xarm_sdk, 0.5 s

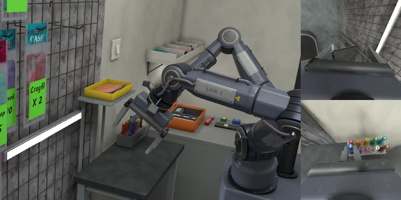R 620 -112 133, 69 6 -72, 8 -100 -1, 14. L 372 432 290, 50 -2 -87, 86 7 50, 110. Base. Camera -66 1416 713, 36 -89 -28, -91 -40 10
right.set_servo_cartesian([619.9, -111.8, 132.7, -179.0, -43.7, 3.8])
right.set_gripper_position(112)
left.set_servo_cartesian([372.4, 432.0, 289.9, 150.1, 2.8, 93.1])
left.set_gripper_position(850)
base.move(0.0, 0.0, 0.0)

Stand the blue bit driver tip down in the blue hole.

right.set_servo_cartesian([620.0, -111.7, 119.5, -179.1, -43.7, 3.8])
right.set_gripper_position(92)
left.set_servo_cartesian([372.4, 432.0, 289.9, 150.0, 2.7, 93.1])
base.move(0.0, -0.1, 0.0)
